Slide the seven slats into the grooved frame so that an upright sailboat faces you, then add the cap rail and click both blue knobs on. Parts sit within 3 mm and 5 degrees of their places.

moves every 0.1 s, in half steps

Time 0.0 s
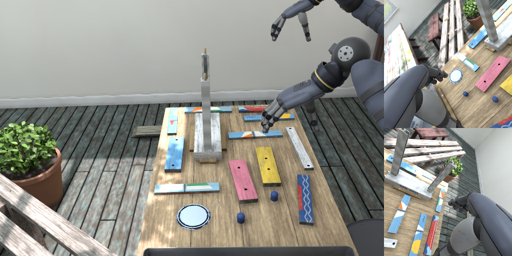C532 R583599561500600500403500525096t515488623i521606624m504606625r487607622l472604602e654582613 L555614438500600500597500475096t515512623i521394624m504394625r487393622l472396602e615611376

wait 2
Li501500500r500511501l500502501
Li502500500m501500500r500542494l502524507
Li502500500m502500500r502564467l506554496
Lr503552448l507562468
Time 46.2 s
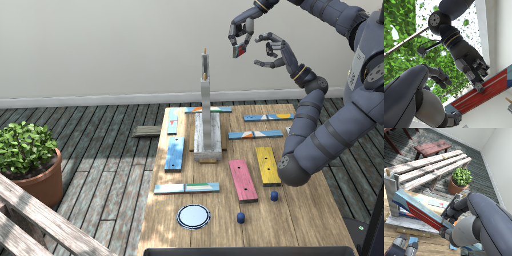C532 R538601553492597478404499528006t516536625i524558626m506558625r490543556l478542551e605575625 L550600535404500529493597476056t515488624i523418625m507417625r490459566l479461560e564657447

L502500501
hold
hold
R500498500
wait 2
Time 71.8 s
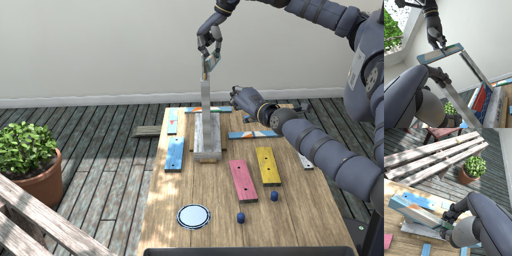C532 R511600535514598484404517521006t514535624i524556626m507557625r490543556l478542551e579569597 L531628489467571563533571437061t515491624i524415625m506415625r490460566l479461559e589614373

R471490549527466527500
R480496535518476519500
R489498520510488510500
R497500507503496505500
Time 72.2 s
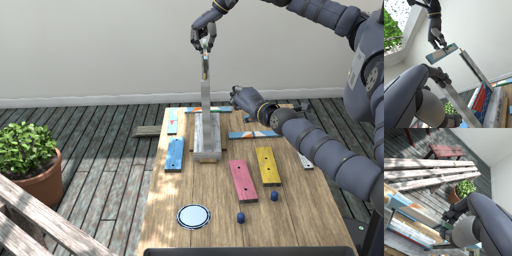C532 R505599543501600500400501504006t514535625i524556626m506557625r490543556l478542551e582569601 L531628490467571562533571437061t515491624i524415625m506415625r490460566l479461560e589614373

hold
R501500498500500500500
Lt500497500i500504500m500503500
R498506499500502500500 Lt500488500i500512500m500512500
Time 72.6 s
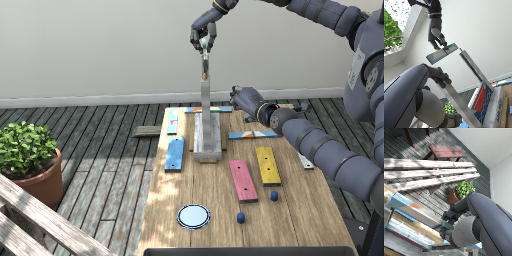C532 R505599543500600500400500504006t514535625i524556626m506557625r490543556l478542551e582569602 L531628489467571563533571437060t515491624i524416625m506416625r490460566l479461560e589614373

R498514499499506502500 L498498499i500512500m500512500
R498526499 L487488497t500489500i500511500m500512500
R500536500500504503500 L469476493t500497500i500505500m500505500
R500546500e501516508 L449462490t500497500i500503500m500503500e476474504
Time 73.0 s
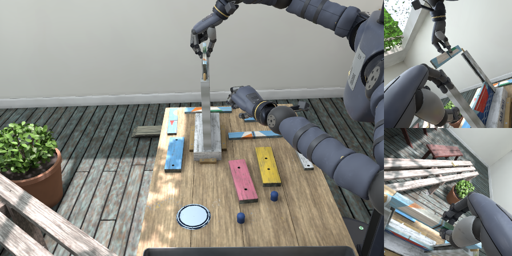C532 R505604543499600500400499507006t514535625i524556626m506557625r490543556l478542551e582572602 L528626489467571563533571437034t515479625i524429625m506429625r490460566l479461560e587611373

R500554500e501518508 L437450486t499500500i500501500e474492510
R500566500e498528509 L440450485t500494499i500504499m500504499r500500499l500500499
R500586500e497540510 L450458488t500498500i500501500m500501500r499500500l501500500
R500598500e497546510 L467472494t501493498i500503499m500503499r500500499l500500499
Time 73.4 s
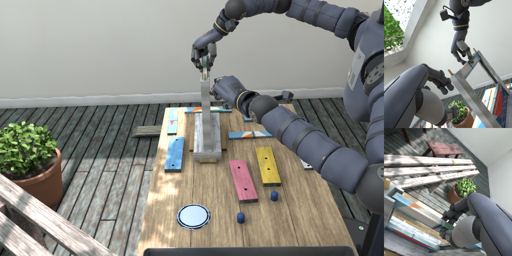C532 R505618543498600500400498507006t514535625i524556626m506557625r490543556l478542551e581578604 L515616486467571562533570437028t515475624i524432625m506432625r490460566l479461559e581611375

R502604501e497552510 L486486499t500501500i500498500m500498500r500500501l500500501
R502604501e497552507 L498496499
R502602501e494550501 Li500498501m500498501
R501594498e496548499
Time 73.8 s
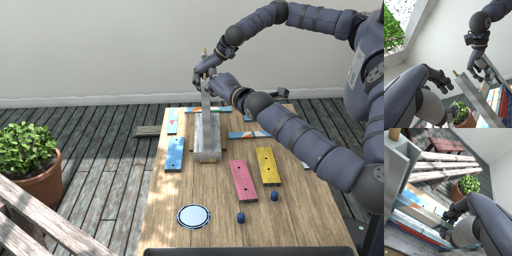C532 R505640543498600500400498507006t514535625i524556626m506557625r490543556l478542551e581588606 L513615486467571562533571437030t515476624i524431625m506431625r490460566l478461560e581612376

R501580498e497542500
R500558500e498528499
R502534501
R500512500
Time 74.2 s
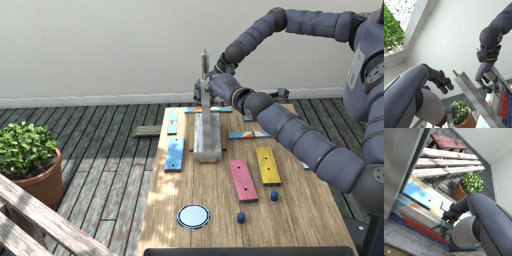C532 R505653543498600500400498507006t514535625i524556626m506557625r490543556l478542551e580595605 L513615486467571562533571437030t515476624i524431626m506430625r490460567l478461560e581612376

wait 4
Rt504517495i498490497m500493497
Rt501506499i500497499m500498499
R500500500t500499500i500501500m500501500
R502496501t500498500i500502500m500502500
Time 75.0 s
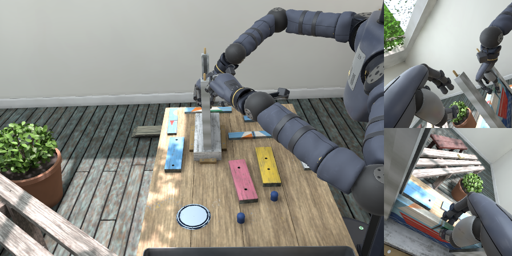C532 R505653543498600500400498507008t514534625i524557627m506558625r490543556l478542551e580595605 L514615486467571562533571437030t515476624i524431626m506430625r490460567l478461560e581612376

R500484500t500497500i499503500m500503500
R503468500500498500500t500496500i500504500m500504500
R521456499500486500500t501490499i500513499m500512500r500498504l500498504
R544452499500472500500t501483499i500519499m500519500l500499503
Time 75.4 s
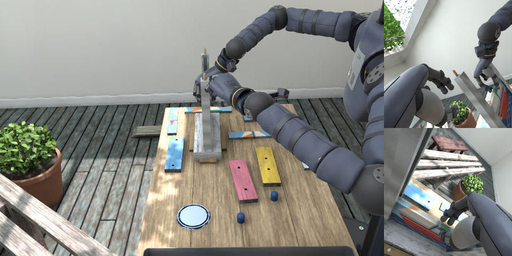C532 R507648543498600500400498503019t514528625i524562626m506563625r490543557l478542551e581592607 L513615486467571562533571437030t515476624i524431626m506430625r490460567l478461560e581612376

R567468500500458500500t501483499i500520499m500518500r500498507l501498506
R583490502500446497500m500512500r500500504l501500503e553490555
R584506511500440497500t500495500r500500504l500500503
R574514523500438500500r500500502l500500502
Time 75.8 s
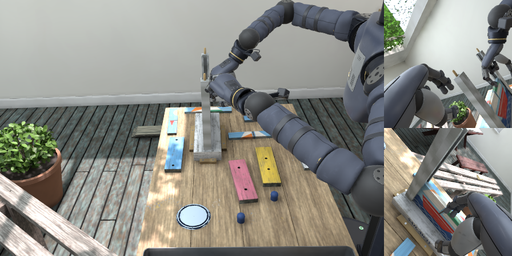C532 R522644544499600500405499468054t515512624i524582625m506581625r490541563l478540557e592590618 L514615486467571563533571437030t515476624i524431626m506430625r490460567l478461560e580613376

R560526543500438500500r500500502
R547536563500438497500r500500502
R529546582500440497500l500500501
R516552592498444499500r500499501
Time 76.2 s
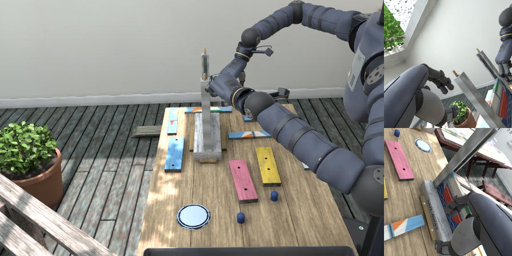C532 R533651556500600500429500430055t515512624i524582625m506582625r490541565l478540558e606595628 L514615486467571563533571437030t515476624i524431626m506430625r490460567l478461560e580612376

R508556599500446500500e541532520
R504558603501446498500l501499501
R501558604501446498500
R498558601500446500500
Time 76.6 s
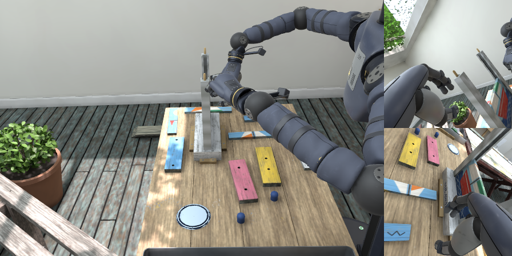C532 R534662575500600500456500410055t515512624i524582625m506582625r490540566l479539559e612603631 L514615486467571563533571437030t515476624i524431626m506430625r490460567l478461560e581612376

R485554598502448501500
R469552593502452501500
R448548561500466500500e425522450
R435544527
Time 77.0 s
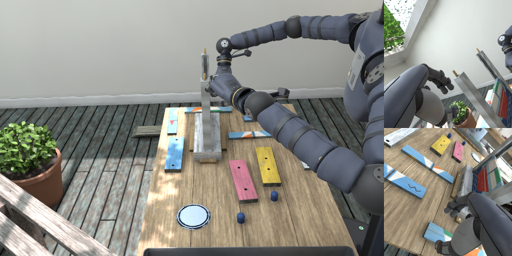C532 R528674596500600499492499400055t515512624i524582625m506582625r490540566l479539560e602610624 L514615486467571562533571437030t515476624i524431626m506430625r490460567l478461560e581612376

R449538506
R480536499
R497522500
hold
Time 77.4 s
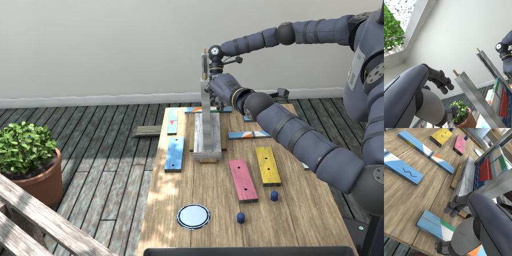C532 R522681596501600499493499400055t515512624i524582625m506582625r490540566l479539560e595613618 L513615486467571562533571437030t515476624i524431626m506430625r490460567l478461560e581612376

R502500501502500501500
R500500500
Rt500504500i500497500m500497500
R500510497t500505500i500495500m500495500
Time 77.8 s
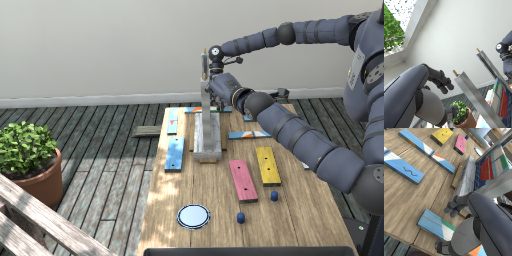C532 R522682596500600500493500400054t515512624i524582625m506581625r490540566l479539560e595613618 L513615486467571562533571437030t515476624i524431626m506430625r490460567l478461560e581612376

R501520498500498500500t500505500i500495500
R501526498t500504500i500495500m500495500
R500522500t500504500i500495500m500495500
R501514498i500495500m500495500
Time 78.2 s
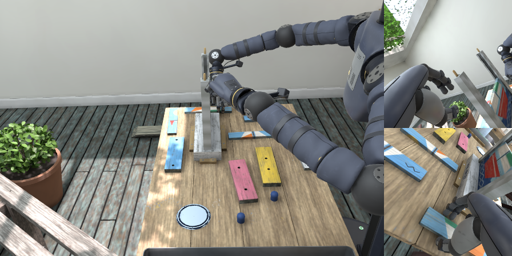C532 R522686596500600500494500400042t515518624i524575625m506575625r490540566l479539560e594616616 L513615486467571562533571437030t515476624i524431626m506430625r490460567l478461560e581612376

R500504500502500501500t500504500i500495500m500495500
Rt500504500i500495500m500495500
Rt500504500i500495500m500495500
Rt501500500i500499500m501500500
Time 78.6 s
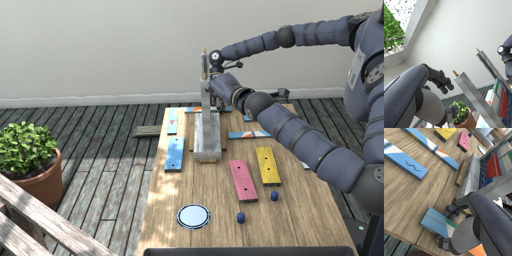C532 R522687596500600501494501400035t515520625i524570626m506570626r490540566l479539560e594616616 L514615486467571562533571437030t515476624i524431626m506430625r490460567l478461560e581612376

Rt501510498i499496499m500496498r500500499l500500499
Rt502521495i499492498m500492497r500500497l500500497
Rt502528492i498487497m499487496l501500497
R500498500i499487496r500500497 L500500503
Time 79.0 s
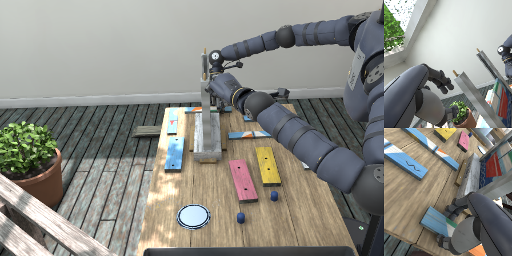C532 R522687596500600501494501400032t515522624i524570625m506570625r490540563l479539557e594616616 L513615486467571562533571437030t515476624i524431626m506430625r490460567l478461560e581612376

R500486500t502527492i498485496m500486495r500500497l501501497 L505494522491498492500
R503470500 L512486548481496485500
R511452496502498501500i498486496r500500497 L515478574469494478500
R521440493504496501500r500500497l500500498e526460531 L517478591461492472500
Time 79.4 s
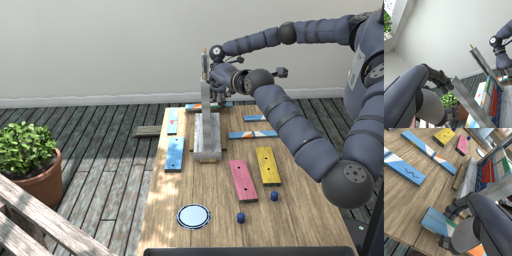C532 R524679595499600502495502400032t515522624i523569625m507569625r490540560l479540554e596613619 L516612497475584549542555428030t515476624i524431626m506431625r490460567l478461560e569615384

R541440484512492504500 L518478602457490471500
R571454472518486507500r500501498l500500498 L521486604455488469500
R596464464524482509500 L525496607452490467500
R606464457528480510500 L527510614449490467500
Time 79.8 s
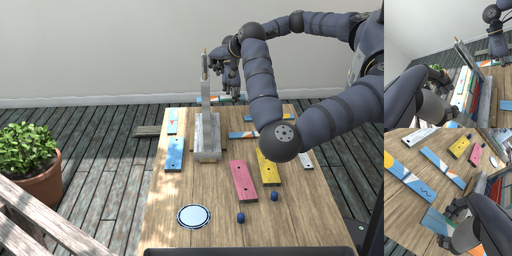C532 R539670590493598516505517402032t515522624i523569625m507569625r491541558l479540552e609605629 L521611518495598517557517420030t515476624i524431626m506431625r490460567l479461560e543610415

R608462451531478509500i499487497r499501499l500501499e559458532 L529526618448490466500
R605458446534474512500 L527542617451490466500
R594452440538470513500 L522554613452490467500e491454665
R577448433544466515500r500501499l500501499 L522562607454492468500e509450656
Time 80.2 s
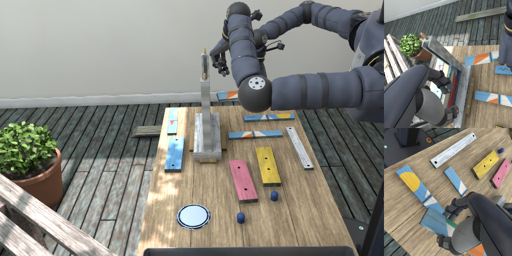C532 R559660579478589539520544412032t515522624i524569625m507570625r490541557l479541551e619596634 L527621541520596481561473426030t515476624i524431626m506431625r490460567l479461560e535598453

R548446431547464515500 L519560595458492472500e523462644
R510444433549464516500 L514550572471492479500
R477446436549466516500 L508536547483496486500
R452448436547466515500 L502518520492498494500
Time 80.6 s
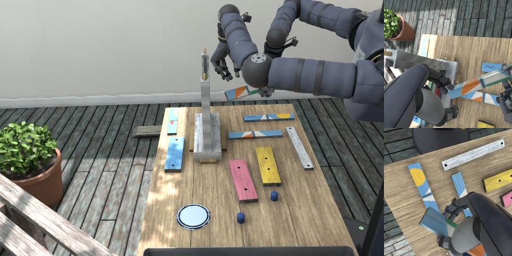C532 R559648567455567559532574441032t515522624i524569625m507570625r490542556l478542551e601588625 L531630554534586463559450436030t515476624i524431626m506431625r490460567l479461560e541593478

R442450441543468514500 L500504503
R449460454534476512500
R466474472522484508500
R485490490510492503500 Le499490494
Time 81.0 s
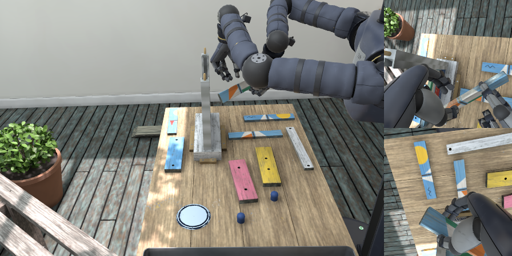C532 R549640558441550564535587464032t515522624i524569625m507570625r490542556l478542551e585581610 L531630554534587463559450437030t515476624i524431626m506431625r490460567l479461560e541593479

Re496494492
R502500501499500502500
hold
hold
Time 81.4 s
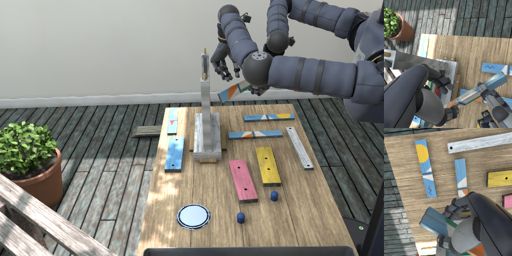C532 R549640559441550564534587464032t515522624i524569625m507570625r490542556l478542551e584580609 L531629554534587463559450437030t515476624i524431626m506431625r490460567l479461560e541592478

hold
R500500500 L509518492503500500500t500498500i500503500m500503500e492502481
L517538485507502498500t500496500i500506500m500505500e486510463
L519546479m500505500e488518464
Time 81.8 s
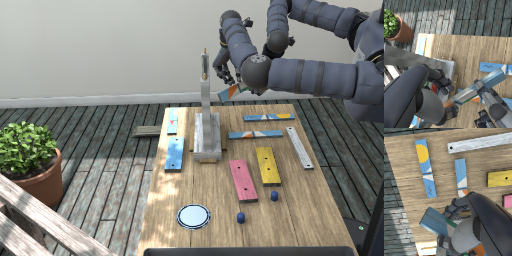C532 R549640559441550564534587464032t515522624i524569625m507570625r490542556l478542551e584580609 L533635552534587465558451435024t515474624i524435626m506434626r490460567l479461560e540593475

L515540481t500496501i500506500m500506500
L509522489t500497501i500506500m500506500
L504508498t500496500i500506500m500506500
Lt500494500i500506500m500506500
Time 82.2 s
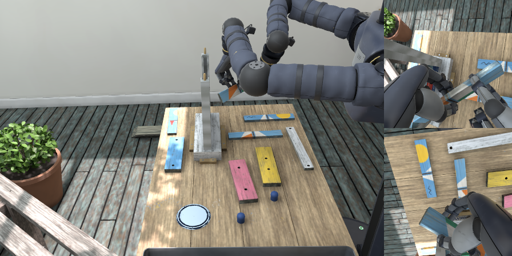C532 R549640559441550564534587464032t515522624i524569625m507570625r490542556l478542551e584580609 L535639550535587466558451435013t515469625i524441626m506441626r490460567l479461560e538596471

Lt500494500i500506500m500506500
Lt500495500m500506500
Lt500495499i499504499m500502499r500500499
Lt501487496i498507497m499505497r500500497l500500498
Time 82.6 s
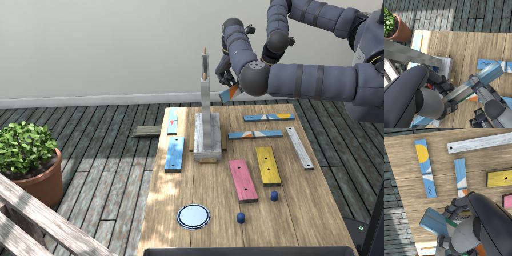C532 R549640559441550563534587464032t515522624i524569625m507570625r490542556l478542551e584580609 L535639550535587466558451435009t515468625i524444626m506444626r490460566l478461560e539596471

Lt502480492i498510496m499508495l501500497
Lt502478491i498511495m499509494r500500497
Rt504527492m498486495r500501499 Lt502478492i497513496m500511495r500500497l501499497
Rt503521495i499490498m499490497 Li497512495r500500497
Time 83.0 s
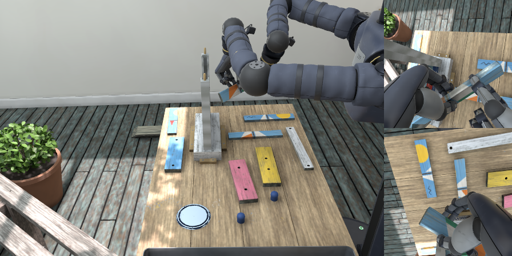C532 R549640559441550563534587464032t515522624i524569625m506570625r490542556l478542551e584580609 L535639550535587466558451435007t515466624i524444626m507445625r490460562l479460556e539596471

Rt501507499i500497499m500496499r500501500 Lr500500497l500500498
Rt500499500i500501500m501501500r500499501 Lr500500497l500500498
R501498498t500498500i500502500m501502500
R504496495t500497500i500503500m500503500 Lm498510495r500499497l500499498
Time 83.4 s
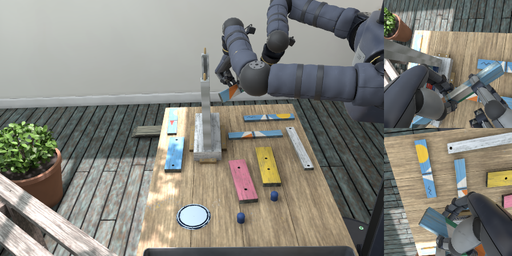C532 R549640559441550564534587464036t515520624i524571626m507571625r490542556l478542551e584580609 L535639550535587466558451435006t516466625i524445626m507445626r490460559l479460554e539596471

R518484481t500496500i500504500m500504500
R533472465t500489500i500512500m500512500r500499502l500499503 L498496499500498500500
R541466456i499512500m500512500r500499506 L491478495502494504500i497511496r500499498l500499498
R538468459l501498506 L482454491502486510500
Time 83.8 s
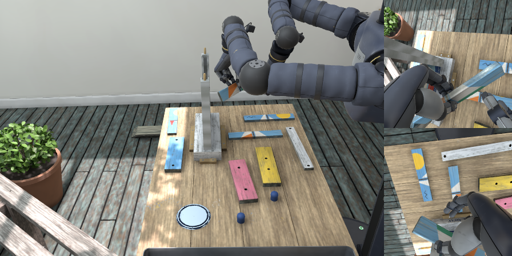C532 R555634551441550563534587464058t515510624i524583626m507583626r490540560l478541553e582577605 L533636550534588467561453436006t515466625i524445626m506445626r490458557l478459552e538595471

R524480473m499503500l500499503 L473426486504478514500
Ri500501500r500500502 L463406483505470519500r499498499
R502500501r500500502l500500502 L454396481507464523500
L451396478508460525500e504430483
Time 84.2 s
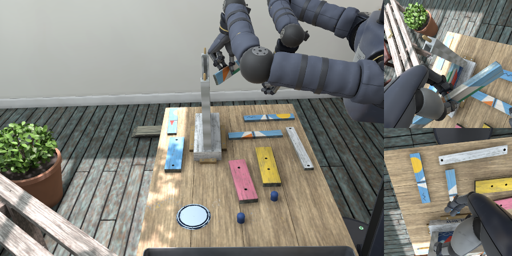C532 R557632549441550564534587464061t515508624i524585626m506585626r490540564l478540557e580575602 L525617547527594479580466451006t515466625i524444626m506445626r490457556l478458551e538584467

Rr500500502 L446404475510456526500e506434477
Rr500500502l500500502 L440416472512454530500
L440438472513452531500
L442460474513452531500
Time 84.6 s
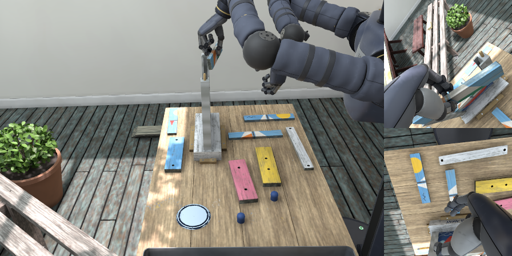C532 R557632549441550564534587464062t515508624i524585626m506585626r490540566l478540559e580575602 L512601542511599494597488480006t515466625i524444626m506445626r490457556l478458551e539573462

L452480480511462524500
L466488485507474516500
L482496493502486510500
hold
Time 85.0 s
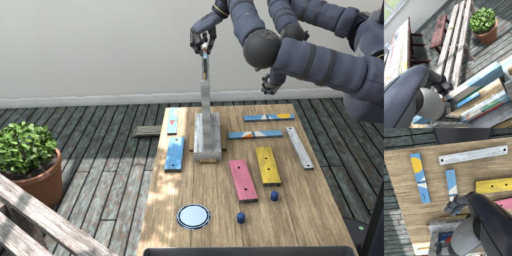C532 R557632549441550564534587464062t515508624i524585626m506585626r490540566l478540559e580575602 L505599539500600500600500496006t515466625i524444626m506445626r490457556l478458551e539571460

L502500501
hold
Rt500504500i500497500m500497500
Rt500507500m500497499l501500500 L500508500502502501500
R501502498498502499500t500503500m500498500 L498518499502504501500
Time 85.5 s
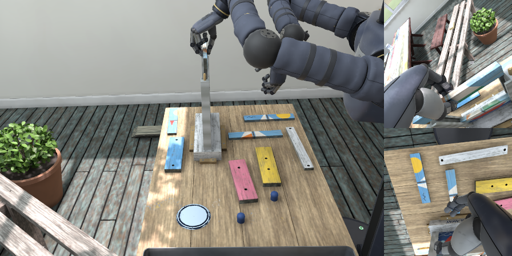C532 R557632549441550564534587464056t515511624i524583626m506583625r490540566l478540559e580575602 L505599539500600500600500496006t515466625i524444626m506445626r490457556l478458551e539572460

R503514497489508494500t500508500i500496500m500495500r500500499 L498530499502504501500
R504530495478516490500t500499500i500499500m500500501r499500500 L498538499
R508550493464524487500m500501500 L499552502
R509562492454530484500m500502500r500500501 L499566502e493528489
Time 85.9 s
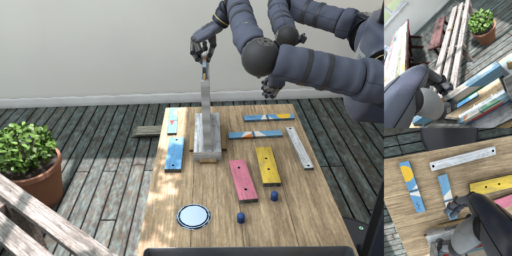C532 R559639548451563561534578447052t515514624i524581626m506581626r490540566l479540559e582582607 L505608539499600501600501494006t515466625i524444626m506445626r490457556l478458551e538577458

R511568493449534480500i500501500 L500584500
R511568493448534479500e549568557 L500598500
R511570493448534479500e559568558 L500606500
R509570495449534480500e562572550 L500604500
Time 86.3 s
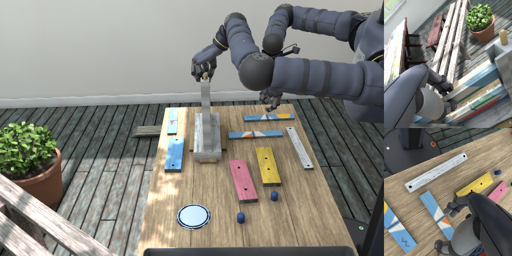C532 R562654546476588541526547416054t515512624i524581626m506582626r490540566l479540559e592596618 L504627539499600501600501494006t515466625i524445626m506445626r490457556l478458551e536586457

R511572496449534480500e569570548 L503594500
R511574496448534482500e573566540 L503580500
R511578496454530484500 L500550500
R510580498463524486500 L500524500
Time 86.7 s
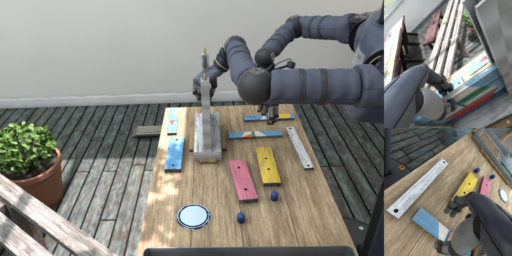C532 R565671543496599510508511401054t515512624i524582626m506582625r490540566l479540559e606611626 L505644540499600501600501494006t515466625i524445626m506445626r490457556l478458551e536595456

R507568498478514492500
R503548500491506498500 L501502498
R501524498
hold
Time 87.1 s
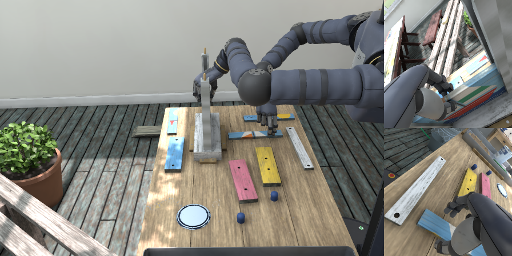C532 R566682543500600500501500400054t515512624i524581626m506582626r490540566l479540559e611617627 L505645540499600501600501494006t515466625i524445626m506445626r490457556l478458551e536595456

R498500499
hold
R500500500t500504500i500496500m500496500 Lt502483495i498509497m500508497
R501510498t500505500i500495500m500495500 Lt501494499i499503499m500503499
R501520498t500505500i500495500m500495500 Lt500501500i500499500m500499500
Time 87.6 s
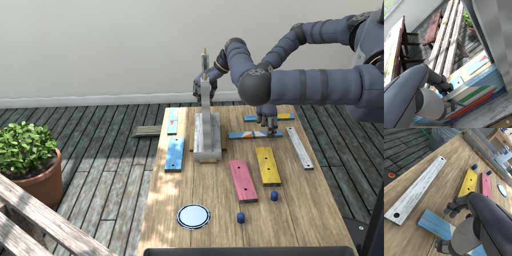C532 R566683543500600500501500400049t515515624i524579626m506579626r490540566l479540559e611618627 L505645539499600501600501494007t515467625i524444626m507445626r490457556l478458551e536595456

R500524500t500504500i500495500m500495500 Lt500502500i500498500m499498500
R500520500t500504500i500495500m500495500 Lt500503500i500497500m500497500
R501512498t500504500i500494500m500495500 Lt500504500i500496500m500496500
Rt500504500i500494500m500495500 Lt500510499i500487499m500488499r500502504l500502504
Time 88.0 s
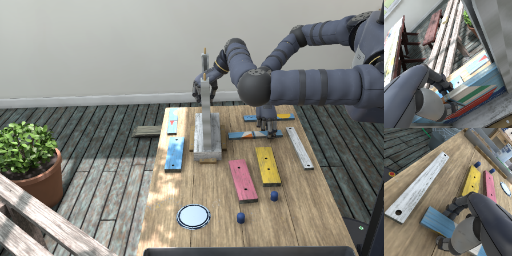C532 R566687543500600500501500400038t515520624i524573626m506573625r490540566l479540559e611620626 L505645539499600501600501494014t515470625i524441626m506441626r490457556l478458551e536595456

Rt500504500i500494500m500495500 Lt500506499i500489499l500501503
Rt500499500i500499500m500494500 Lr500502507l501502506
Rt500510498i500495498m500496498r500500499 Li500498500r500500504l501501504
Rt501521495i499491497m500492496r500500497l500500497 Lr500500502l500500503
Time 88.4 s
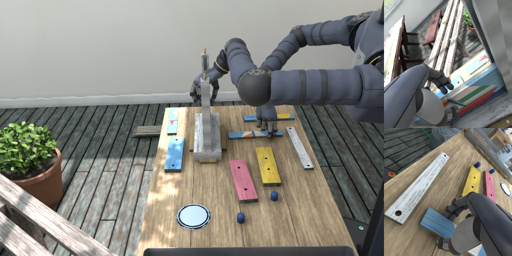C532 R566687542500600500501500400035t515519625i524569626m506569626r490540566l479540559e611620626 L505645539499600501600501494030t515476624i524430625m506431625r490459562l478461557e536595456

Rt502530491i498487496m500489495 Lr500500502l500500502
Rr500500497 Lr500500502
R500496500i498486497m499488496r500500497l501501498 L500496500
R500484500r500500497l501501498 L500482500r500500502l501500501
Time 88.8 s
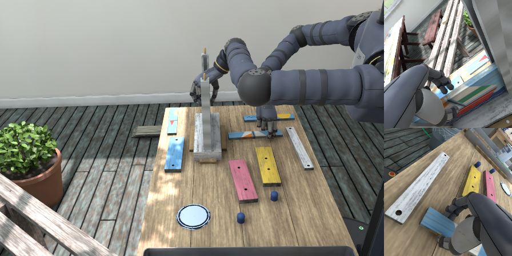C532 R566687543500600500501500400032t515522624i523569625m506570625r490540562l479540556e611620626 L505645539499600501600501494031t515476624i524431625m506431625r490459564l478461559e536595456

R499468502500498500500t503527492r500500497l501501498 L502464501500502500500
R496446502504496501500i499485496r500500497l500500498e491470505 L511438506497510495500
R493428505512492504500e480456502 L523418513493520487500r500501501
R484424510527482511500r500501497l500500498 L540412524490534477500
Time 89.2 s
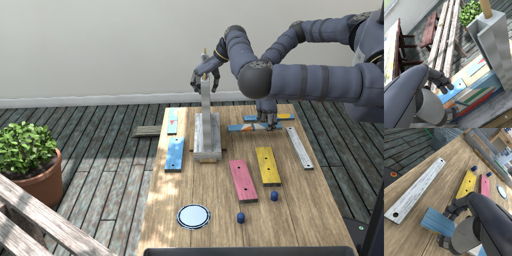C532 R565676543498600504504504400032t515522624i524569626m506570625r490540559l479541553e609614627 L507633541503600498599496487031t515476624i524431625m506431625r490459566l479461559e536589457

R476432517542474515500 L554424535487546469500
R472438519547468518500 L560452540483552466500
R474442520549468519500r499501499l500501499 L558482539482552465500
R475444521548468520500 L558514539483552466500
